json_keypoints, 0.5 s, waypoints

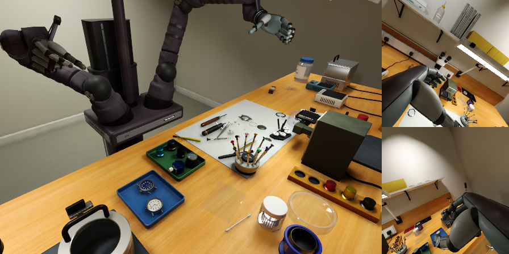R 337 -351 243, 83 42 -37, 54 -77 35, 21, tips 15 15 140, 15 66 141, 6 35 80, -9 32 70, -23 32 63. L 579 266 315, 37 -87 -34, -92 -39 -2, 114, tips 15 24 137, 21 -109 141, 4 -109 141, -13 -110 136, -28 -111 118. Camera 975 -542 418, -59 62 -52, 70 71 4
{"right": {"points": [237.8, -400.6, 288.0, 326.3, -334.8, 236.4, 348.5, -366.4, 250.6], "thumb": [15.3, 14.5, 139.8], "index": [15.2, 66.5, 140.7], "middle": [6.3, 35.1, 80.1], "ring": [-8.6, 32.2, 70.1], "little": [-22.6, 31.9, 63.0]}, "left": {"points": [535.2, 369.9, 355.3, 517.5, 240.2, 313.4, 641.3, 292.0, 315.7], "thumb": [15.0, 24.4, 137.4], "index": [21.1, -109.3, 140.6], "middle": [4.0, -109.3, 140.5], "ring": [-12.6, -110.0, 135.9], "little": [-28.0, -111.1, 118.1]}}

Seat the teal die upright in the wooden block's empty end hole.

{"right": {"points": [256.1, -395.4, 300.3, 355.4, -350.3, 248.3, 368.0, -372.6, 260.8], "thumb": [14.9, 18.0, 140.0], "index": [15.4, 66.1, 141.2], "middle": [6.3, 35.0, 80.3], "ring": [-8.7, 31.8, 70.0], "little": [-22.6, 31.9, 62.9]}, "left": {"points": [535.3, 370.1, 355.5, 517.6, 240.4, 313.5, 641.4, 292.2, 315.8]}}
